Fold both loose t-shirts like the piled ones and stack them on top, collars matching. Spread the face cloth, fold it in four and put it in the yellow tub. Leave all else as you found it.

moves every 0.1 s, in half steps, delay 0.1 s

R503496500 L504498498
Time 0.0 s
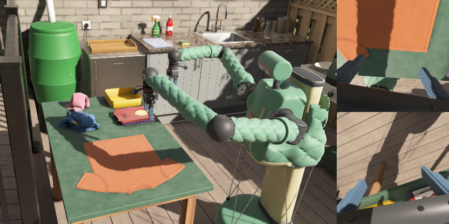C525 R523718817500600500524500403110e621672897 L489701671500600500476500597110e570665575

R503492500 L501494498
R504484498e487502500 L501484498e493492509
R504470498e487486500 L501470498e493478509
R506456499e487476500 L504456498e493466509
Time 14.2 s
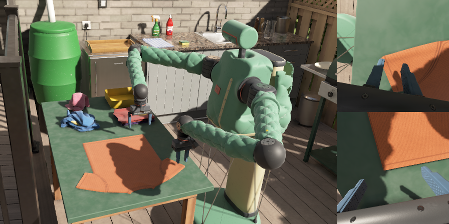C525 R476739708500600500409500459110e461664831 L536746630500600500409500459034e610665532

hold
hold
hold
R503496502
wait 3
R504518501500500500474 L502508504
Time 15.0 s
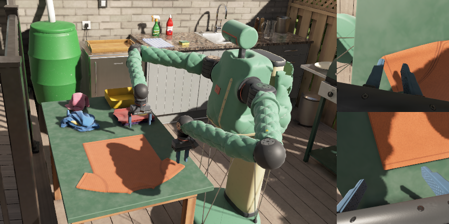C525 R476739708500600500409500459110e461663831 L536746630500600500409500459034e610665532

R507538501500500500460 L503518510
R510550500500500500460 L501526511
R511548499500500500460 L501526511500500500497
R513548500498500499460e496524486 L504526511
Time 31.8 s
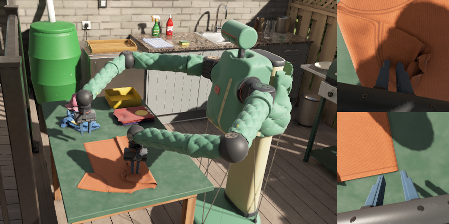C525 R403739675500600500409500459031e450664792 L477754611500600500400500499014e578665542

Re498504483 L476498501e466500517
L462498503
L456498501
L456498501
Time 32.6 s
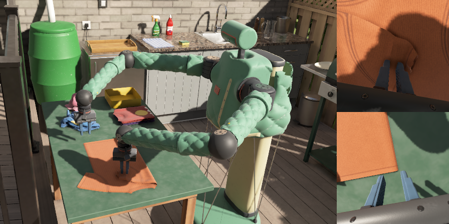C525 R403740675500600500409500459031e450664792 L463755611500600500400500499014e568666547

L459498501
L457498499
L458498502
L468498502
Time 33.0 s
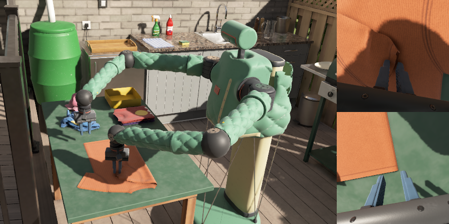C525 R403740675500600500409500459031e450664792 L454755611500600500400500499014e561667551

hold
L498496499
hold
hold
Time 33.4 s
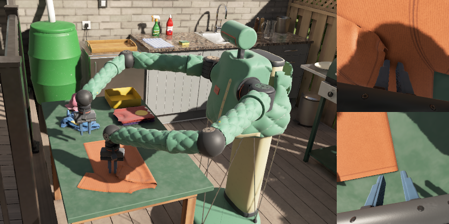C525 R403740675500600500409500459031e450664792 L450755611500600500400500500014e558667553

hold
L485478496500496500503
L470462489500490500507
L454454481500482500500e465486525
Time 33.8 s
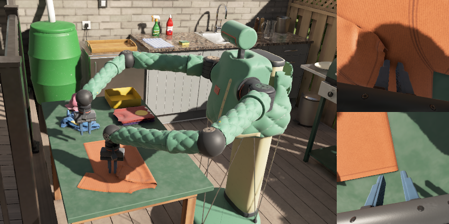C525 R403740675500600500409500459031e450664792 L449754611500600500400500499014e558667553

L446462475500478500507
L439470467500476500500
L439480457500476500500
L440488447499476502500
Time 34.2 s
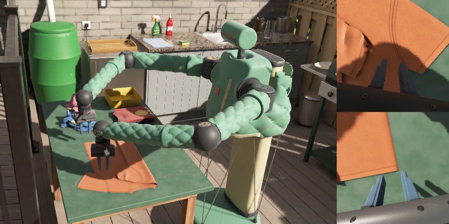C525 R403740675500600500409500459031e450664792 L438746605501600500401501484024e553663557

L440490437499476502505
L446492437499478502500
L452494439499480502500
L461494449499484502500
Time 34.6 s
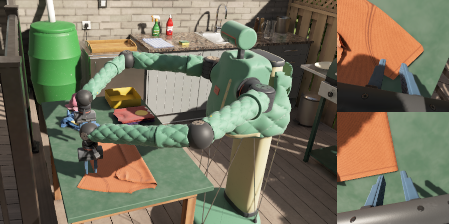C525 R403740675500600500409500459031e450664792 L425745593501600500405501468029e547664562

L473496460500488500500
L489496479
L498498493499498502500
hold
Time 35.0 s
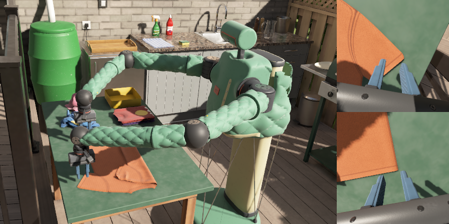C525 R403740675500600500409500459031e450664792 L419745585501600500409501460029e543666565

hold
hold
hold
R504518501 L503512500
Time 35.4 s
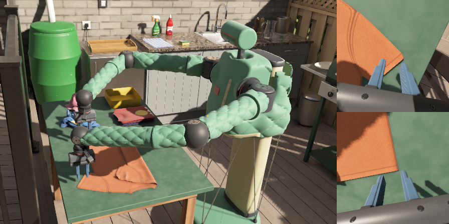C525 R403740675500600500409500459031e450664792 L419745585500600500409500459029e544666565

R506540502 L503526500
R506552502 L504534501
R503550502 L503532502502498501500
R506550502 L504532501
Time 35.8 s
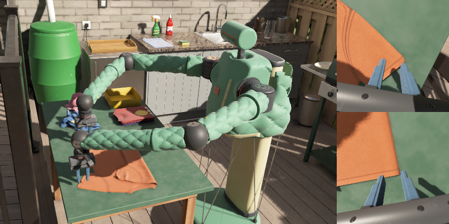C525 R404748675500600500409500459031e450667792 L419750585500600500409500459029e543668565

R506544502 L504530501
R506526502 L504518501
hold
R502496501
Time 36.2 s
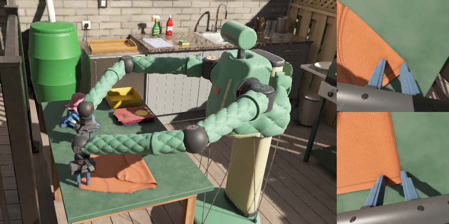C525 R405756676500600500409500459031e451672792 L420756585500600500409500459029e543672565

hold
hold
hold
L502500501
R503500500 L503502500
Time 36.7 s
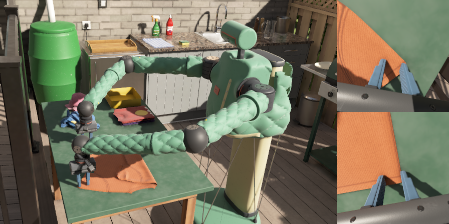C525 R405756676500600500409500459031e451672792 L420756585500600500409500459029e543672565

R503504500 L503502500
R502504501 L503502500
R502504501 L502504501
R502504501500500500497 L502504501
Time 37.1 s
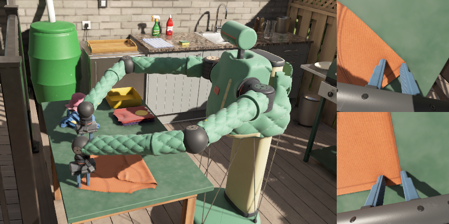C525 R405757676500600500409500459031e451672791 L420757585500600500409500459029e543672565

R502504501500498500496 L502504501
hold
hold
hold
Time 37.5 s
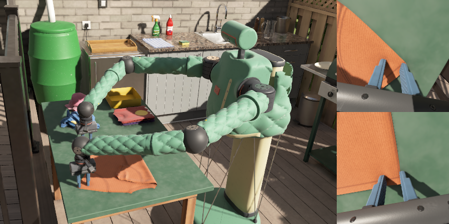C525 R405757676500600500409500458028e451673791 L420757585500600500409500459029e543672566

R503504500499500502496 L504506501500500500494
R504504501 L506504502
R506504502500500500494 L508504503500500500490
R508504503 L508504503
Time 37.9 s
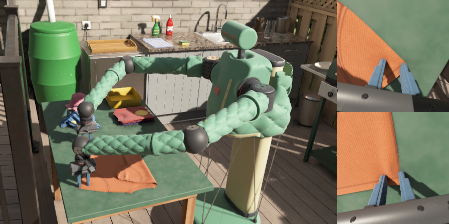C525 R405757676500600500409500459018e451673791 L420757585500600500409500459020e543672565

R508504503500500500494 L509504502500500500492
R509504505 L510504503
R509504505500500500496 L510502503500500500497
R510504503 L509502502
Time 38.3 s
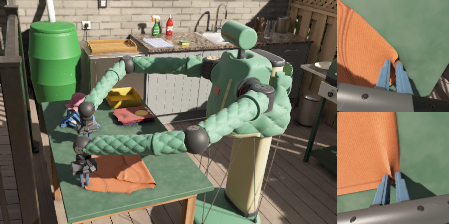C525 R406757676500600500409500459007e451673792 L421757585499600500409499459007e544672565

R510504503500500500495 L509504502501500498495
R510502503 L509504502
R508504503 L509504502
hold
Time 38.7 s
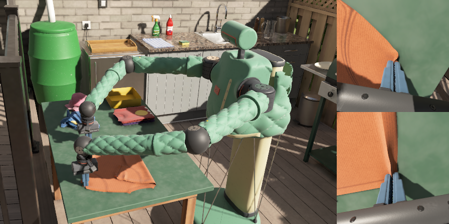C525 R407757677500600500409500459004e451673793 L422757586500600501409500459001e545672564

hold
L504502501
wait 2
R504496501500500503500 L506486499498500503500
R506490502498500506500 L509468502496500505500
R509480502497500508500 L513446503495500506500
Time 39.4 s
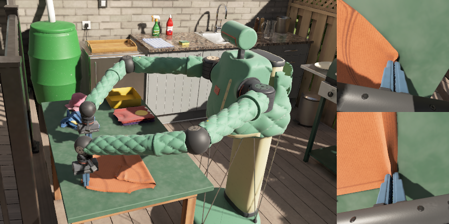C525 R407757677500600500409499459004e451672794 L422757586499600500409499459001e545672563

R510472503497500510500 L518434509495500509500
R510468503497502510500 L524432511495500509500
R512472504497500510500 L531438512495500509500
R515476504495500509500 L537444514495500509500e521474483
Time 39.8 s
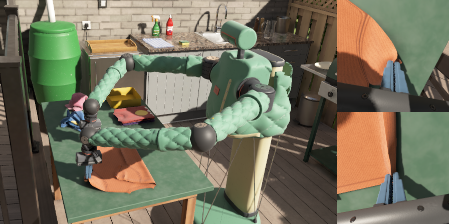C525 R408753678493600497409492459004e451670797 L425745587493600497409493459001e551665558

R518478506495500509500 L542448515495500509500
R519478508495500509500 L548452520495500509500
R519484508495500509500 L549460521497500508500
R518484506497500508500 L551464520498500509500
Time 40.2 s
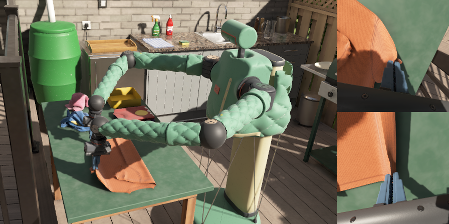C525 R411748679486599494410485459004e452667802 L433735591487599493410485460001e559658552

R518486506497500508500 L548472520498500509500
R515490507498500506500 L540480517
R511492506499500504500 L528486512498500503500
R508496503 L515494507
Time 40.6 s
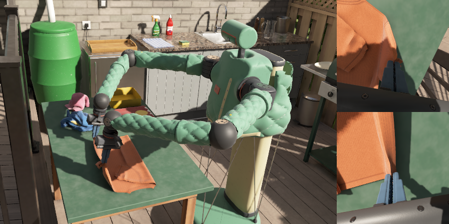C525 R415746680481598492411479460004e453666806 L443729595481598491411479460001e568655547

hold
L502498501
hold
R502496501499500502500
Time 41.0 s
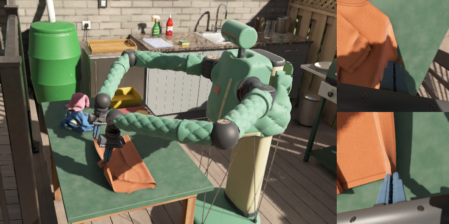C525 R415746680481598492411479460004e453666807 L444728596481598490411478460001e569654547

L504496501
hold
hold
hold
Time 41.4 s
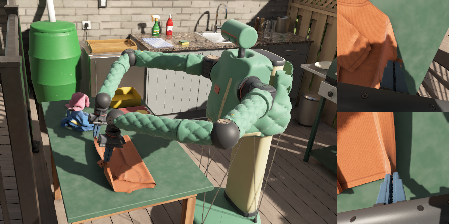C525 R415746681480598491411478460004e453666807 L445728596481598490411478460001e569654547

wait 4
R506494502500500503500 L517492508500500503500
R512492504498500506500 L533488513499500504500
R519488508497502508500 L549484518497500508500e521492489
R523488510495502509500 L560486524498500509500
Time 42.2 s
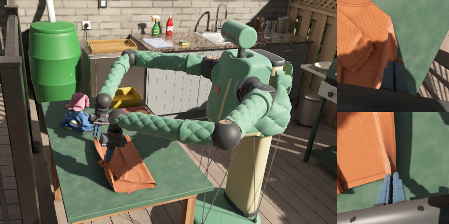C525 R416745681479597491411477460004e453666808 L447728597479597490411477460001e571654545

R523492510495500509500 L566492527497500510500
R523498510495500509500 L564502525497500508500
R523504510495500509500 L561512526495500509500
R521506509497500510500e503506510 L559520526495500509500
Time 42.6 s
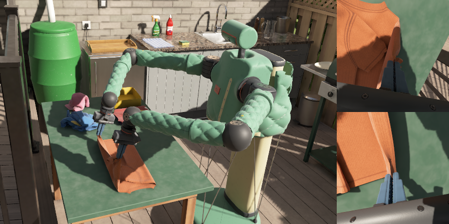C525 R421744683472595488413470461004e455666812 L460726602472595488413470461001e580653541

R521508509496500512500e502506507 L560526524495500509500
R522508507496500512500 L558528523497500510500
R521512509495500509500 L552538521497500510500
R518512506495500509500 L548544520495500509500
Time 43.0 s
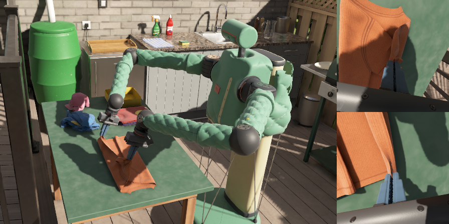C525 R425746685465593485416462462004e456666816 L472732607466593485415463462001e588655538

R514516508494500511500 L540550517495500509500
R513520506496500512500 L532552515496500512500
R509520505496500512500 L524554511497500510500e497534500
R509516502495500509500e499516494 L518550509495500509500e492530501
